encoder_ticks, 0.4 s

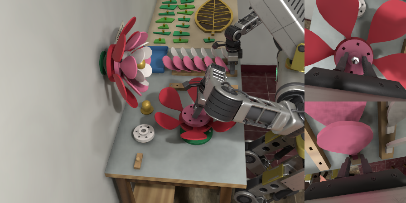R joints 115 83 -126 133 87 -82 42, 292 -311 33, -5 0 -100, 13 -99 -1, 30. L joints 128 29 -119 124 -88 68 99, 395 100 132, 34 5 -94, 15 -99 0, 41. Torso joints 307. Base. Camera 210 1012 1086, 27 -67 -69, -95 -28 -10
3360,2987,615,3561,3040,1119,2525,30,3500,2375,693,3462,1049,2819,3174,41,307,0,0,2048

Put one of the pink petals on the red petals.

3356,2987,613,3558,3036,1124,2523,9,3498,2374,691,3463,1045,2817,3176,51,307,0,0,2048
